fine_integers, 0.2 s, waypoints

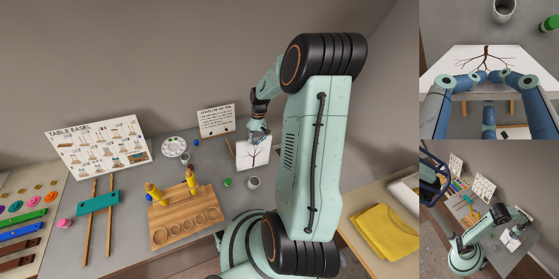R 390 -170 959, -33 2 -94, 51 85 -16, 11, tips 0 -11 144, 8 3 142, -19 10 147. Base. Head -17 53. Camera 40 188 1562, 58 -18 -79, -30 -96 0
38978,-17046,95859,-7853,-26966,1004,1147,0,-1150,14383,831,261,14247,-1851,993,14718,0,0,0,-2998,9183

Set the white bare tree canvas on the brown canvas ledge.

38967,-17017,99995,-7806,-26864,1020,0,0,-399,14013,-176,-126,13646,339,-208,13519,-42,34,0,-2829,9183
